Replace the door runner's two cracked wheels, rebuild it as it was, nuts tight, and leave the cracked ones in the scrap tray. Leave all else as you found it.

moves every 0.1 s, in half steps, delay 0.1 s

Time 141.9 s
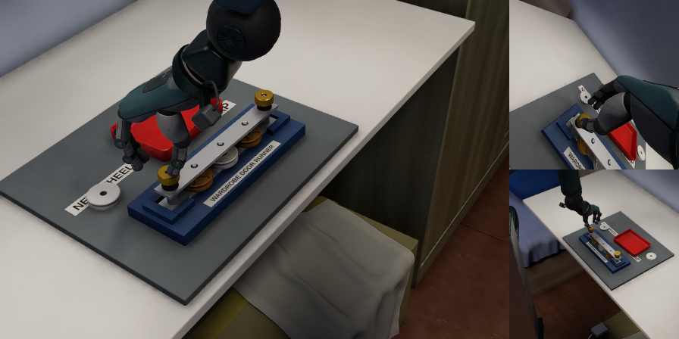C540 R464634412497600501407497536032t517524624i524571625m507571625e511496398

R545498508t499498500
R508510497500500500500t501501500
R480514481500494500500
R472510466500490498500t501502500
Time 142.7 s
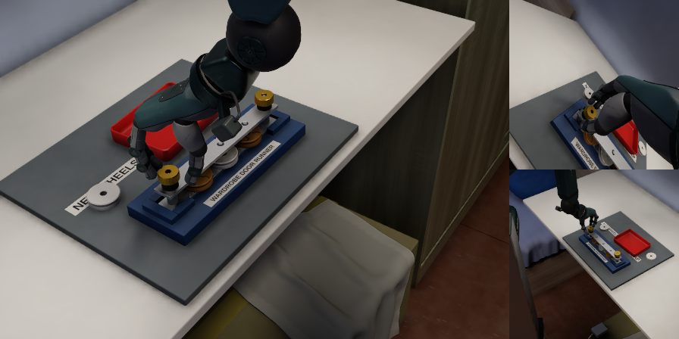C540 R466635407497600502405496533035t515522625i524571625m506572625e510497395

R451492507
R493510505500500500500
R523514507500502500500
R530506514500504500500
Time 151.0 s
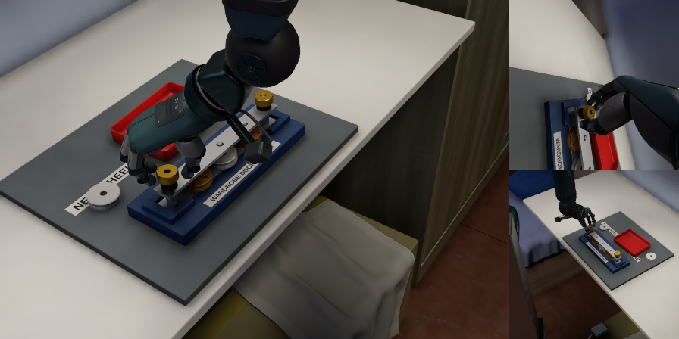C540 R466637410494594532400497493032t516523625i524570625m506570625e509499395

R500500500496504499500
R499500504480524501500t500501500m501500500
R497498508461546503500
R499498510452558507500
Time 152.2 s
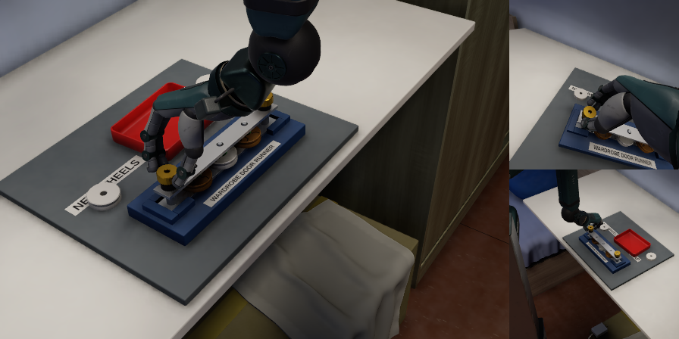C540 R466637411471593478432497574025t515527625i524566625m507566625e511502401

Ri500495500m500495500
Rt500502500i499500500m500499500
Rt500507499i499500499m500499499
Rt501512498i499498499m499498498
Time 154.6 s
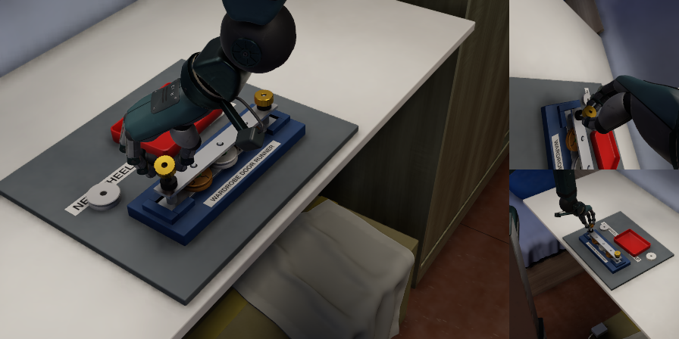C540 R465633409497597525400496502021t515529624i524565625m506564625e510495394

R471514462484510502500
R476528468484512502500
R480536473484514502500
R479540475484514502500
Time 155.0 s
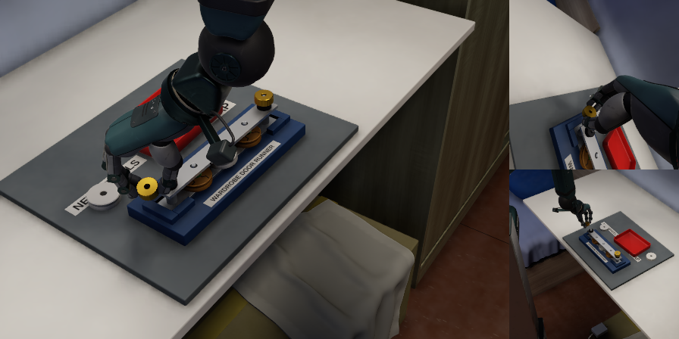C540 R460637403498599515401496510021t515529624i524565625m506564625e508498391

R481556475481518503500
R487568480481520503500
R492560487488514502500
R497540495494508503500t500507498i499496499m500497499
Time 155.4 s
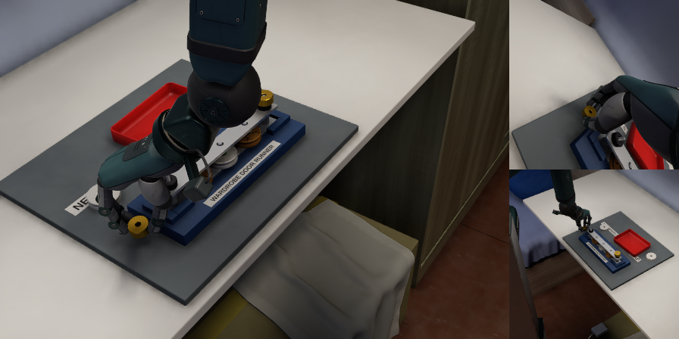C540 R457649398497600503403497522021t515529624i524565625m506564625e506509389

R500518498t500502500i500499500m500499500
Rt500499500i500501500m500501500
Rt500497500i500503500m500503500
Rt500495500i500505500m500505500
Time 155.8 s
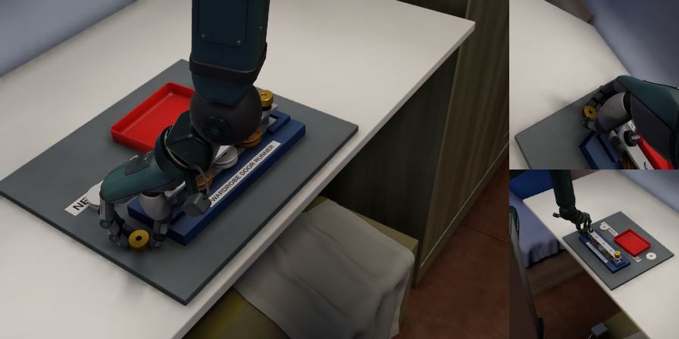C540 R457652397496600501403496525023t515527624i524566626m506565625e506515389

Rt500494500i500506500m500507500
Rt500496500i500504500m500505500
R500500500m500502500
hold
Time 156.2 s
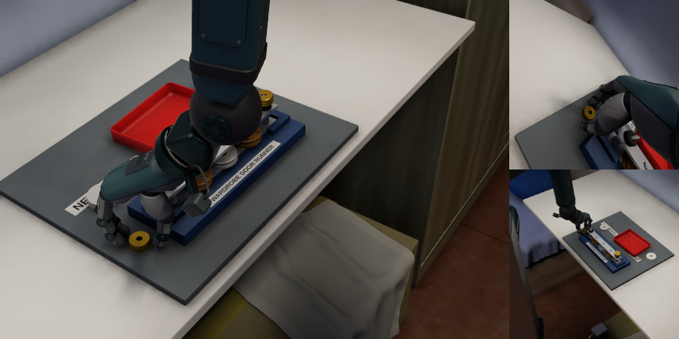C540 R457652397496600501403496524035t515522624i524572625m506572625e506515389

hold
R502478502t501501500i500499500
R503452506t501505500i500497500m500499500
R512432518500504500500t500502500m500498500
R522426531500508498500t500503500
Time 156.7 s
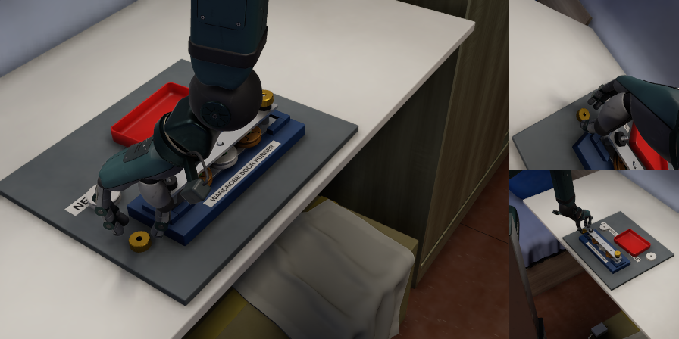C540 R458644399496600501403496525030t515525624i524570626m506571625e507507390

R532432547500512498500t500499500m500501500
R537450554500514498500m500499500
R533478549500512500500
R523498536500508500500
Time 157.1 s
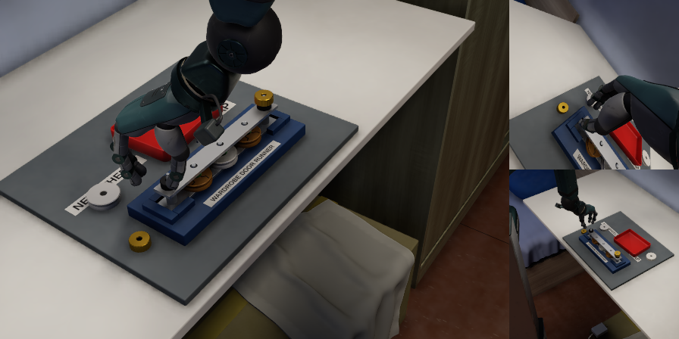C540 R464634408496600501406496534030t515524624i524569625m506570625e511496396

R511506520500504500500
R505504509
hold
hold
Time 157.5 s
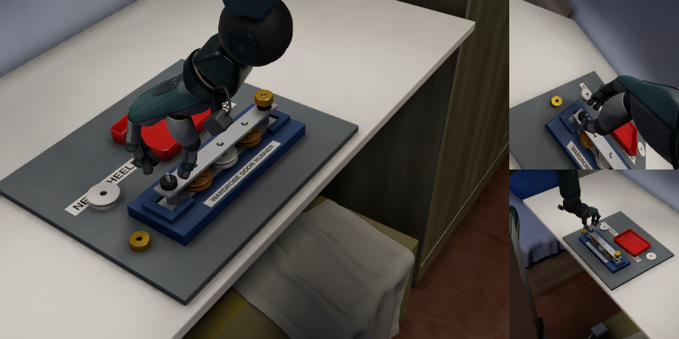C540 R466635411497600501407496535030t515524624i524569625m506569625e511497398

R500508500
R500516500
R500520500
R500520500t500504500i500496500m500496500
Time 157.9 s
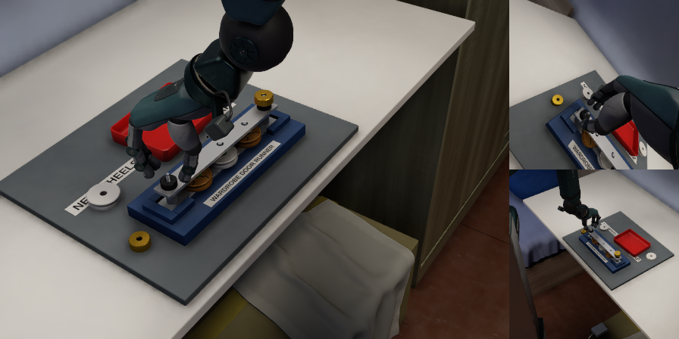C540 R466637411497600502407496535030t515524624i524569625m506569625e511498398

R500516500t500503500i500498500m500499500
R500510500500500500500t500504500i500497500m500497500
Ri500498500
Rt500499500i500499500m500501500
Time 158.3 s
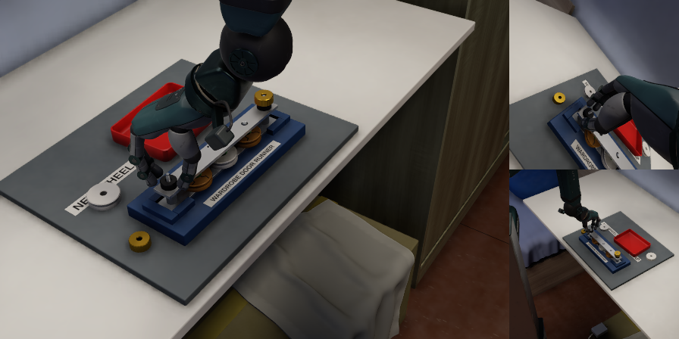C540 R466640411497600501407496535023t515528624i524566626m506566625e510501398

R500500500t500503499i500497499m500499499
Rt500504500i500495500m500496500
Rt500504500
Ri500496501
Rt500498500i500501499m500496500
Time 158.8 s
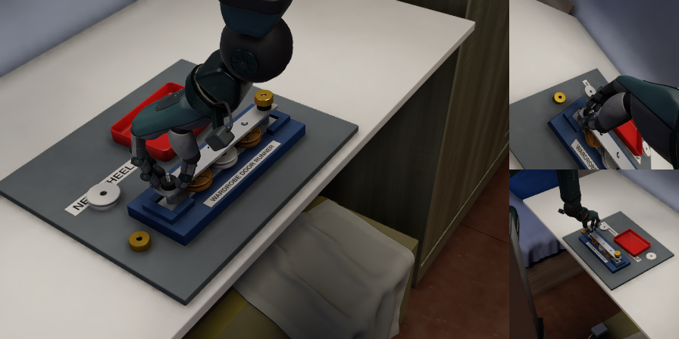C540 R466640411497600501407496535018t515530624i524562626m506563625e510501398

Ri500501499m500496500
Rm500496500
Rm500501500
Rt500505499i499498500m500499499
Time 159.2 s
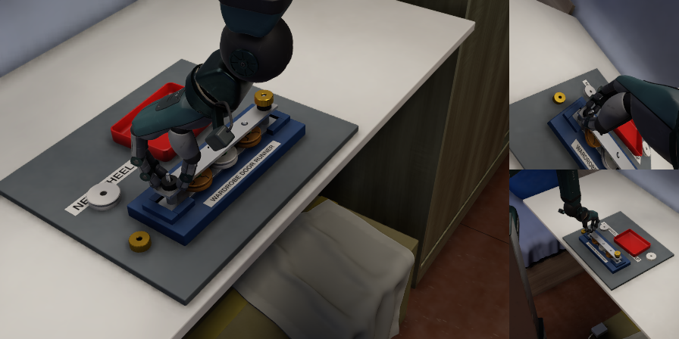C540 R466640411497600501407496535018t515528624i524563625m506560625e510501398

hold
R500498500
R500488500t500504499
R500478500t500505499i500498499m500497499
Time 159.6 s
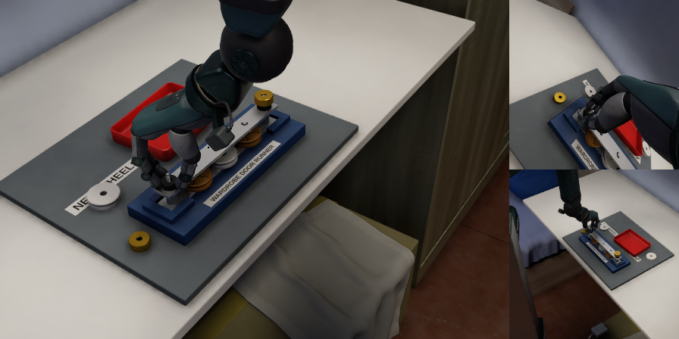C540 R466640411497600501407496535016t515530624i524562625m506560625e510501398

R500470500t501506499i500497499
R500470500
R500480500m500497499
Rt500506498i499496499
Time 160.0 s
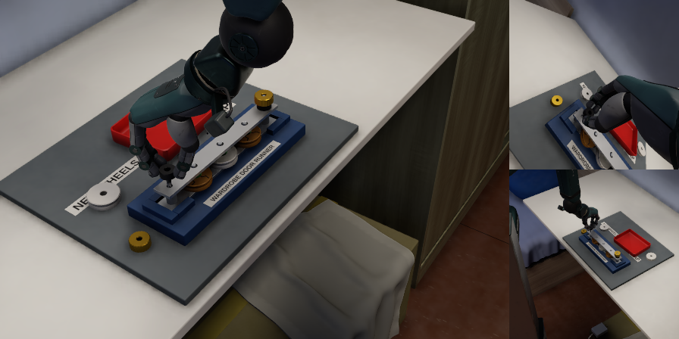C540 R466634411497600502407496535015t515531624i524562625m506560625e511496398

Rt500507498m500496499
R500500500
R504498499
R521492495
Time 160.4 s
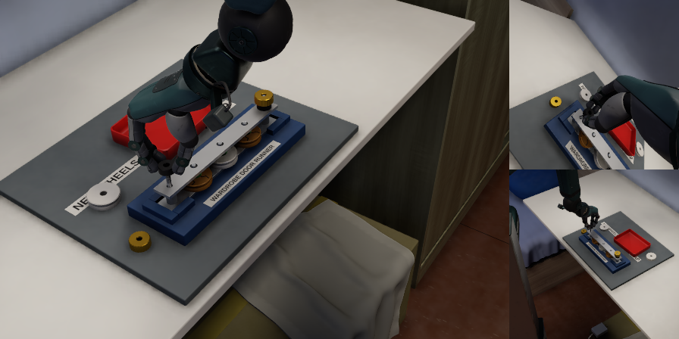C540 R466633411497600501407496535014t515531624i524561625m507560625e511495398

R544490490500502500500
R567504483
R584526479500502500500t500508498
R586550480500504500500
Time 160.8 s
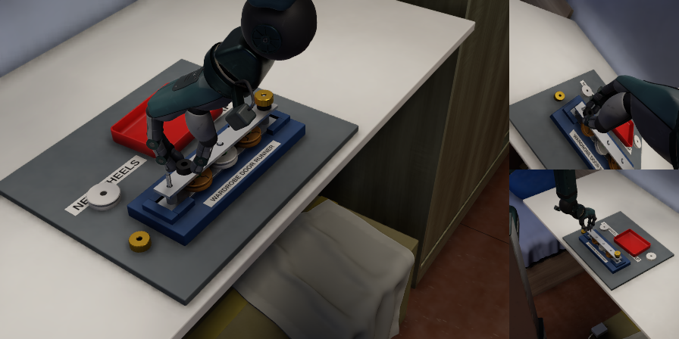C540 R474633409497600502407496536014t515531624i524561625m507559625e512493398

R575564482
R557570486i499496499m499496498
R536566491
R517554496t500509498m500495498
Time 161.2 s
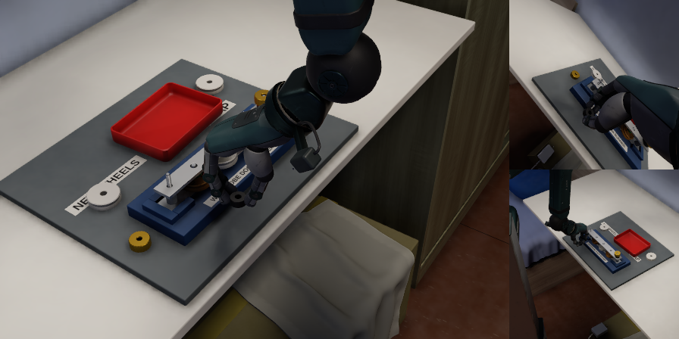C540 R490646405497600502408496538014t515531624i523561625m506559625e510509401

R506536499t500507499m500497499
Rt500502500i500499500m500499500
R500504500t500499500i500501500m500501500
Rt500497500i500503500m500503500
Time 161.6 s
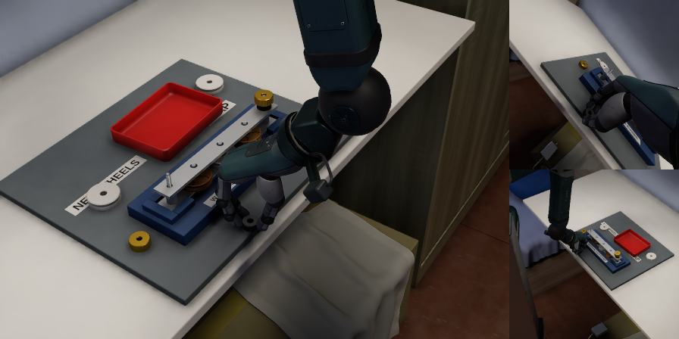C540 R491652404497600502408496538015t515531624i523561625m506559625e510514401

Rt500495500i500505500m500505500
Rt500494500i500506500m500509500
Rt500497500m500507500
hold
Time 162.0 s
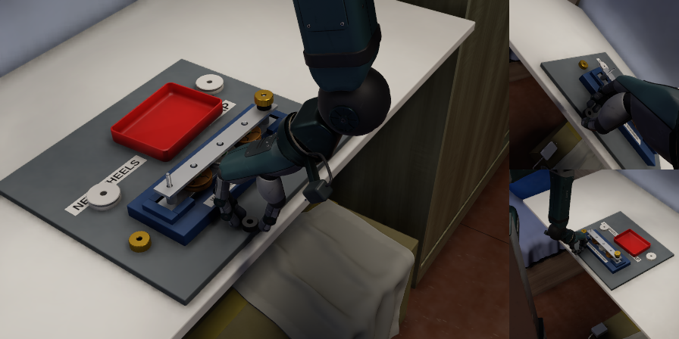C540 R491652404497600502408496538025t515526624i523566625m506565625e510513401

hold
hold
R501474506498504500500t500495500i500505500m500505500
R502450514496510501500
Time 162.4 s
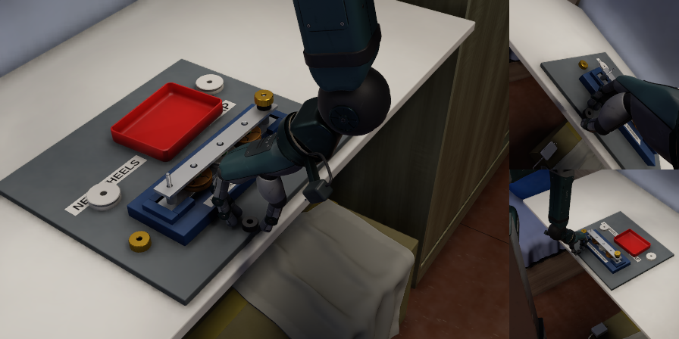C540 R491651405497600501408496539030t515524624i523569625m506570625e510512401

R503436533492522503500
R507436551489530507500
R507444564487536506500
R509456568487536508500
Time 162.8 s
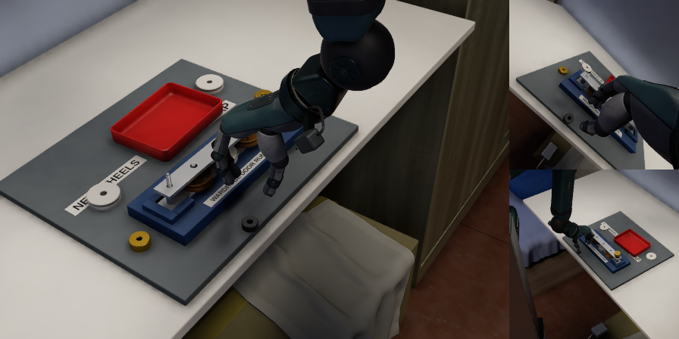C540 R492639412493600496415496553038t515520624i523573625m506574625e513502405

R510466570489536509500
R510472570490536511500
R512478572490536511500
R512482574490536511500
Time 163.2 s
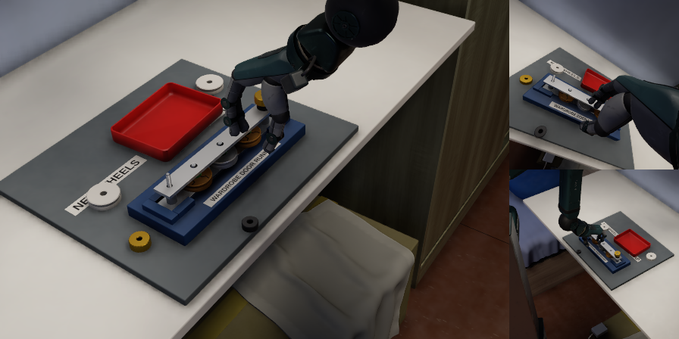C540 R494632427483598490434497575039t515520624i523574625m506574625e521494415

R511486576490534511500
R511490576492534513500
R513496581492534513500
R515502581494532513500
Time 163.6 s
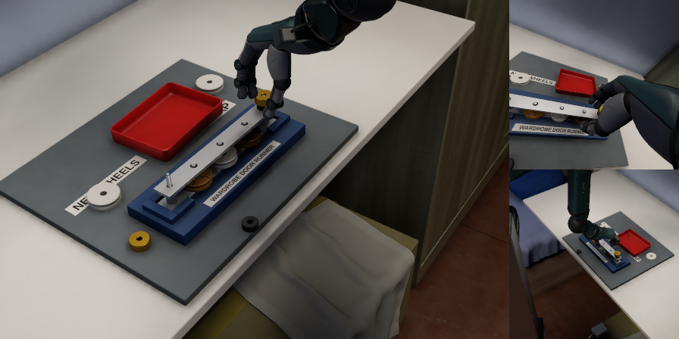C540 R495630440473596489452497588039t515520624i523574625m506574625e526493421

R513512566496526512500
R509518548497518508500
R505514525
hold
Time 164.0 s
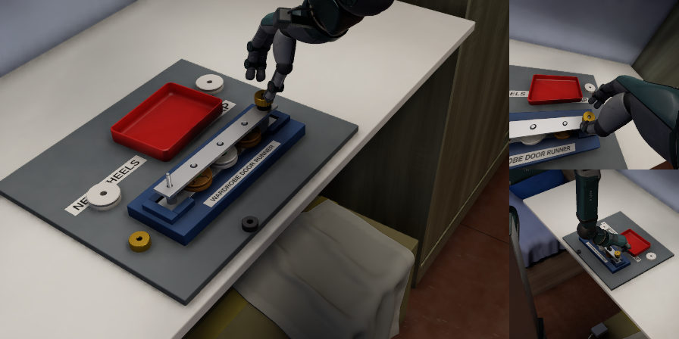C540 R497632453465593490467498594039t515520624i523574625m506574625e531497428

R502500502
hold
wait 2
R500508500
R502516498502500502500
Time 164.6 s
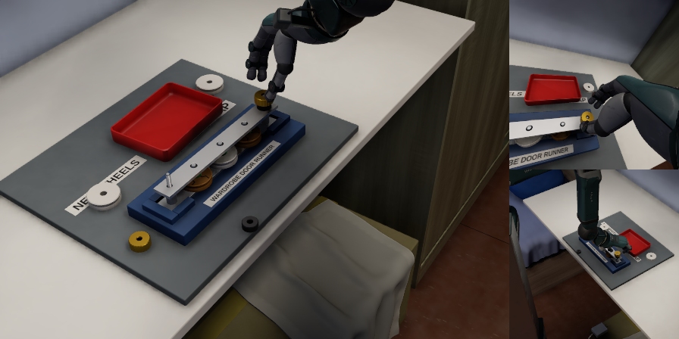C540 R497633453466593491467497594039t515520624i523574625m506574625e531497428

R502520498
R502520500t500505500i500495500m500495500
R500516500
R500512500m500495500
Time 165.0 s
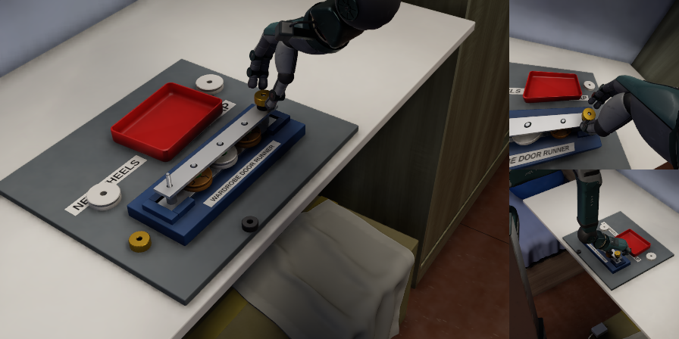C540 R497637453465593492467496594032t515523624i523570625m506571625e530502429

Rt501509498i500497499m500497499
Rt500501500i501500500m501500500
Rt501509498i500496499m500496499
Rt502519494i499491498m500491497
Rt503531488i498484495m499485494
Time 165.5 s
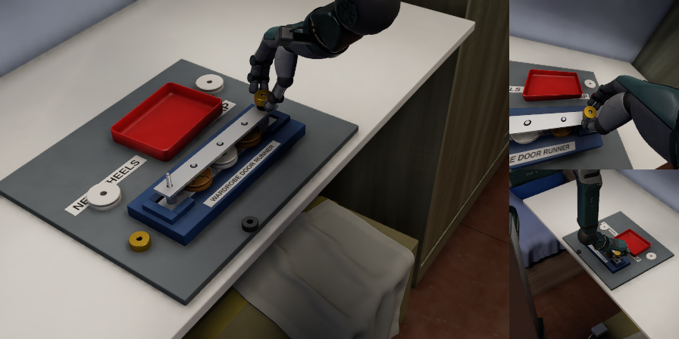C540 R497638453465593492467496594026t515527624i524568625m507568625e530503429

Rt503533486i498484495m499485494
R500498502500498498500t503533486i498483495m499485494
R498498502503488490500t503534485
R496498501509478481500
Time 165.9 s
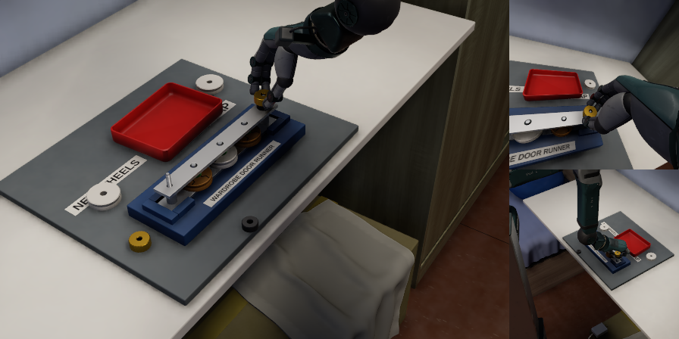C540 R497638453465593491467496594019t516530623i524565624m506564624e530503429

R494498501511470477500m500486494
R494498501514468476500
R494498499513468478500
R494498499515468478500
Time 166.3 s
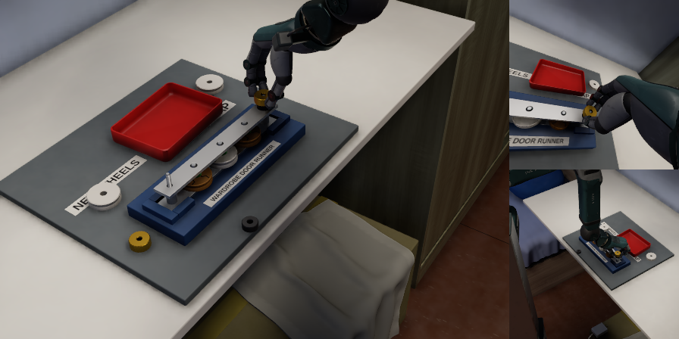C540 R497638453480598493450496587019t515530623i525564625m506564624e530500428

R496500499515466480500
R496500499517466480500
R496500497519466482500
R496500497519466482500
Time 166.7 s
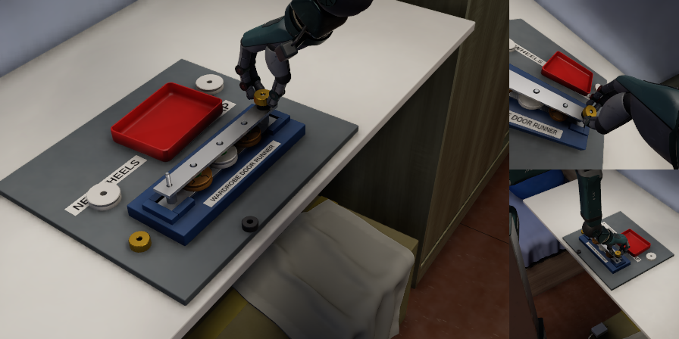C540 R497637453497600503429496570019t514531623i525564625m506565625e529498426

R498502498518468484500t506533485i496484494m499483492
R498502498520468485500
R501502496522468487500
R500502498524468487500
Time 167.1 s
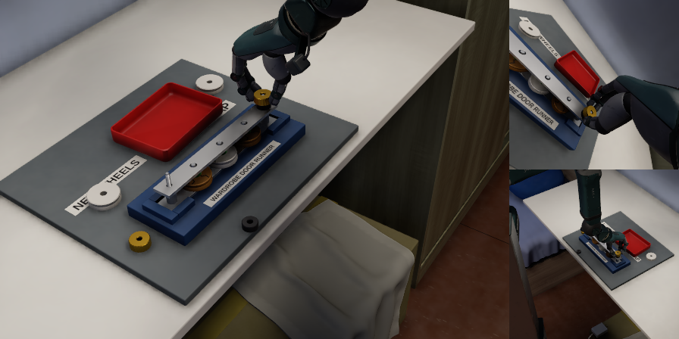C540 R497637452505599514416496554019t514531623i523564624m506565625e528498425

R500502498519474491500
R500502498515480492500
R500502500513484494500
R500500500513486496500t505526490i499488497m500488494
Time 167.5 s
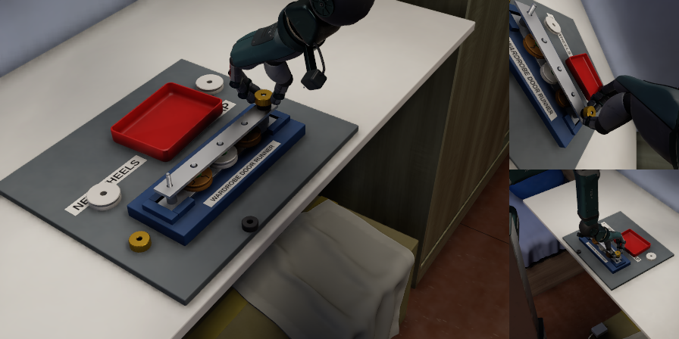C540 R497638452508595530406497535019t514530624i523563624m506564625e526500424

R500500500508490497500t501509497i500496499m500496498
R500500502504496499500t500499500i500501500m500501500
Rt500497500i499503500m500503500
Rt500496500i499506501m500505500
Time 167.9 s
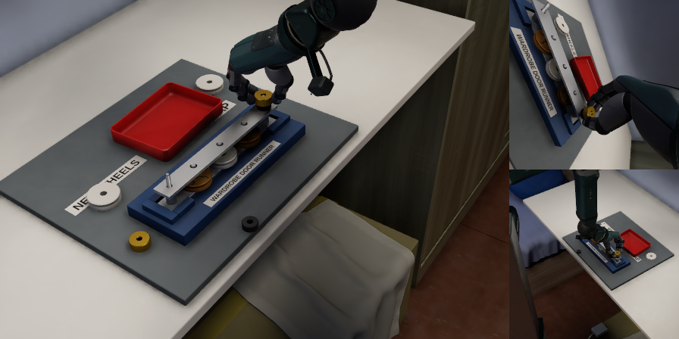C540 R496637452508593535405497530022t514527624i523564624m506565626e526500424

Rt501494500i500509501m500507499
Ri501508501m500505499
Rt501497501i501502501m501502500
hold
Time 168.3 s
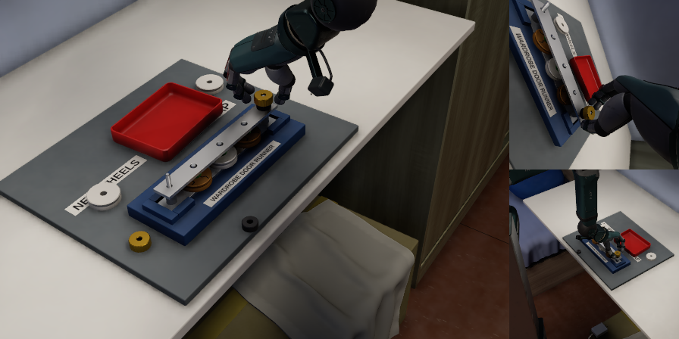C540 R496638452508593535405497530034t515522624i523572625m506572625e526500424

R500498500t500501500
R500496500498502502500
R502492502491512505500
R501490504481524507500
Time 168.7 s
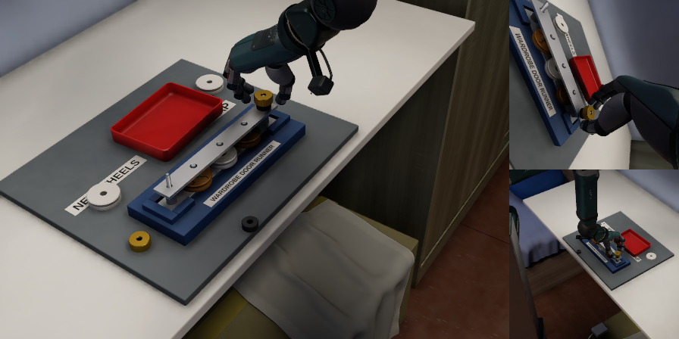C540 R496637452508594534405496531034t515522624i523571626m507572626e527499424

R501488504477530509500
R499490504476532511500
R501488504478532513500
R503490505480532513500
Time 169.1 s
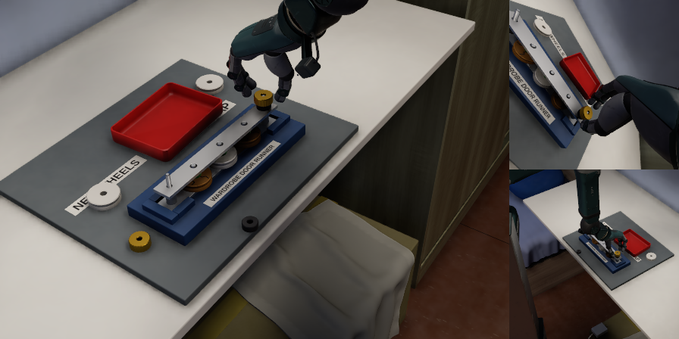C540 R497635452506598517414496551034t515523624i523571626m507572626e528496425

R517492506484530512500
R529496508486526510500
R537496509491524509500
R535496509491522507500
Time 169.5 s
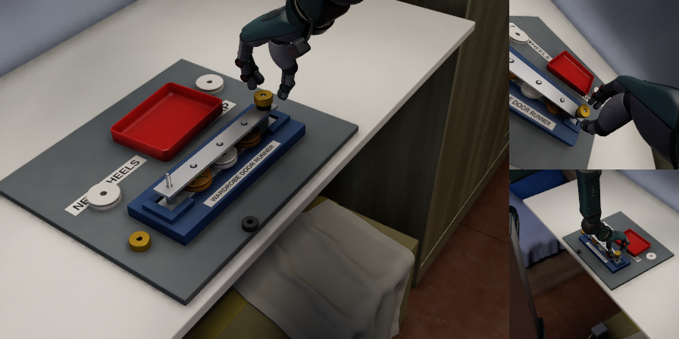C540 R499634453501600506425496566034t515523624i523571626m507572626e530495426

R523498505495514505500
hold
hold
hold
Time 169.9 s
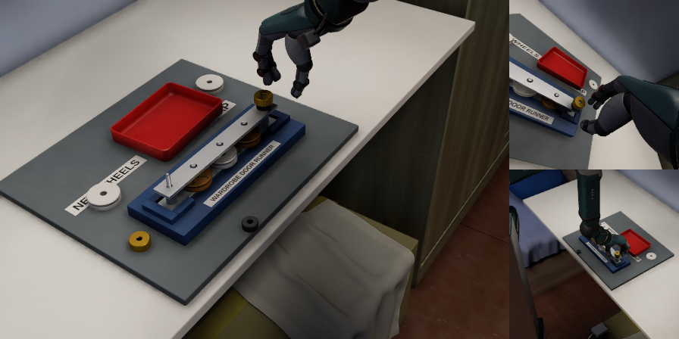C540 R504633454497600503432496574034t515523624i523571626m507572626e533494428

R492510499500498498500
R482518496498494498500
R475516488500492498500
R473506480500492500500
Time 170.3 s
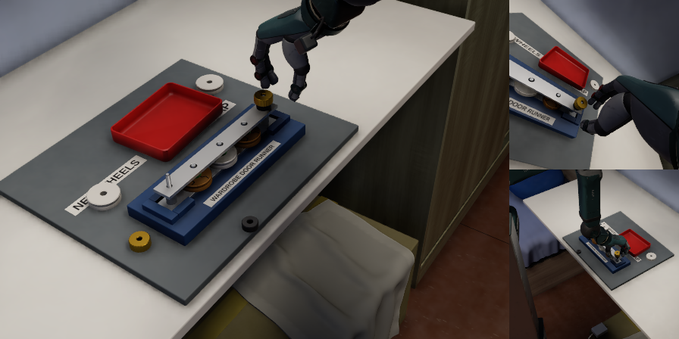C540 R502635454498600503431497572034t515523624i523571626m507572626e532496428

R473504464500490500500i501500500
R469504461498490500500
R455494490498492500500
R449484521
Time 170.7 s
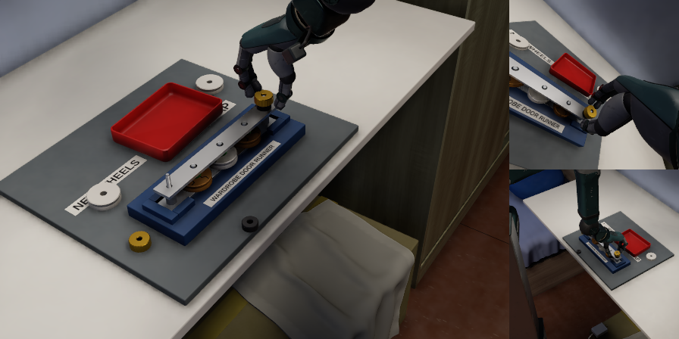C540 R497635449497600503427496568035t515523624i524572625m506574626e528496425

R470494526500500500500
R502510514500502500500
R523514507500504500500
R529506512500506500500
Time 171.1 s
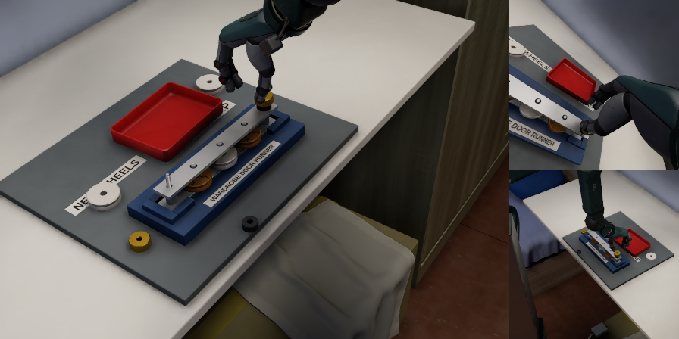C540 R492635453498600502426497568034t517523624i524571625m507572626e528497425

R527504524500508500500
R524502528500508500500t496499501
R539494512500508500500t495501501
R552488491502506500500
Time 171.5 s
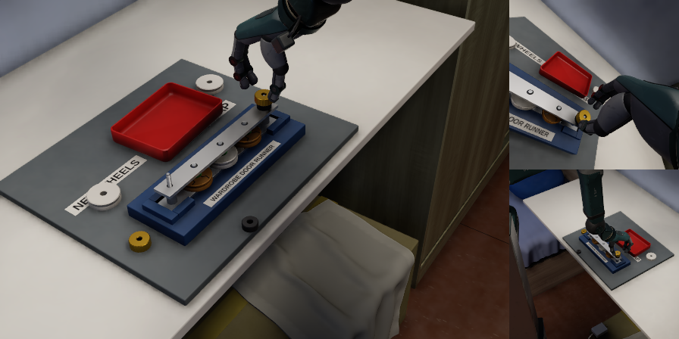C540 R496635456498600502430497571037t518520624i524571625m507572626e530496427

R533496482502502500500t499502500
R502510486500498500500
R482514485500494500500t501500499
R474508480500492500500
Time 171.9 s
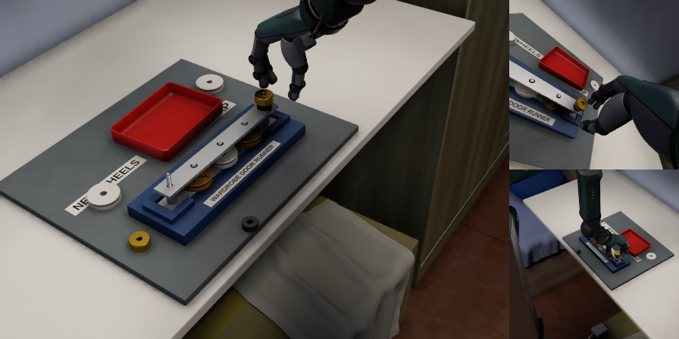C540 R502635454498600502431497572034t514523625i524571625m507572626e531496428

R472506466500490500500
R469504461498488498500
R457492490
R448484523m500497499
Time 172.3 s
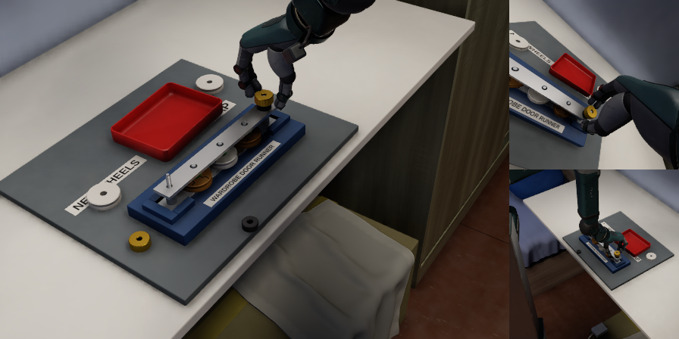C540 R497635449497600503427496568035t514522624i524571625m506574626e528496425

R468494528
R500510514500502500500
R523514507500506502500
R531508512502508502500m500501500
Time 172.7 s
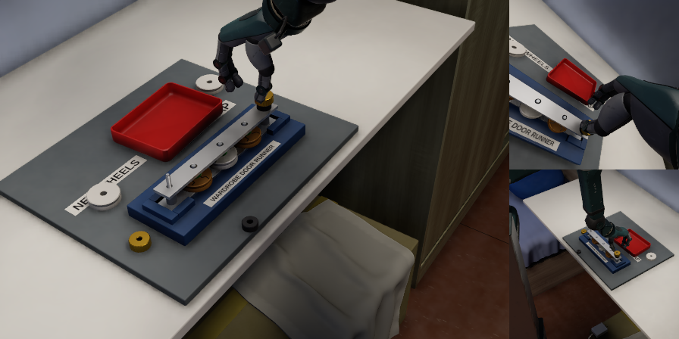C540 R491635453498600502426498567034t516522624i524571625m507571625e528496424

R527504522500508500500
R524502528500506500500
R537494513500506500500t495502500
R552488491502506500500
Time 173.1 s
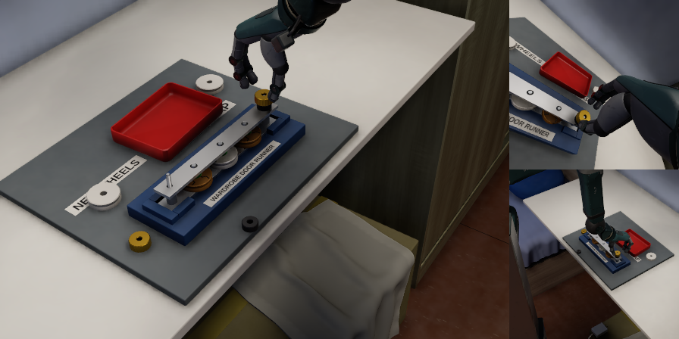C540 R497635456498600502430497571036t517520624i524571625m507572625e531496428

R535496483t499502500
R504512486500498500500t501500500
R482516485500494500500
R474508480500492500500
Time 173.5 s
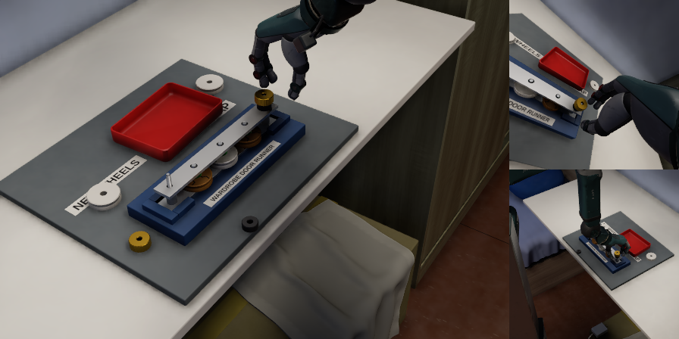C540 R502635454498600502431497572034t514523624i524571625m507572625e532496428

R472504466500490498500
R469502461498488498500
R455492490m500499500
R448484523m500497500
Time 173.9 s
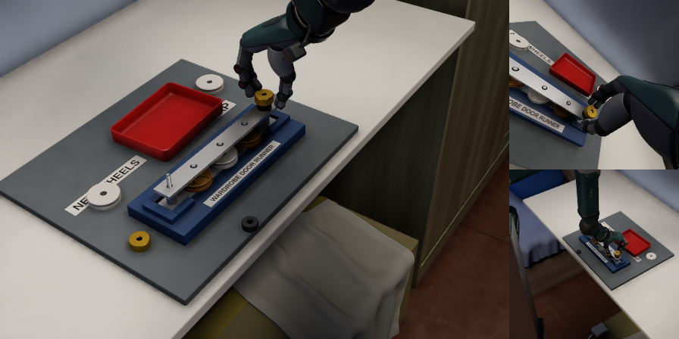C540 R497635449498600503427496568035t515522624i524571625m506574625e528496425

R470494528500500500500
R502510514500502500500
R523514507500504500500
R529506512500506500500
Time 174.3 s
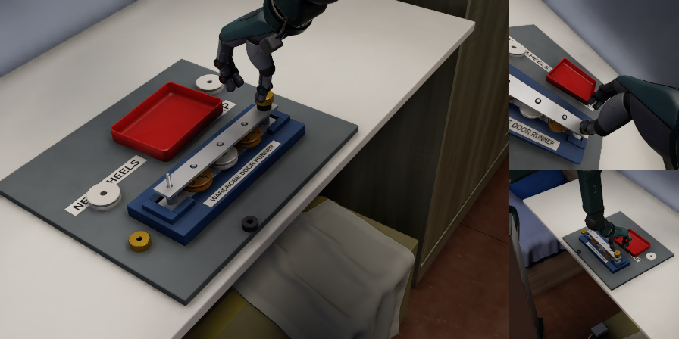C540 R491635453498600502426497567034t516522624i524571625m506571625e528496424

R527504522500508500500
R524504528500508500500t496499501
R539496512502508500500t495500500
R552490491502506500500t495501500
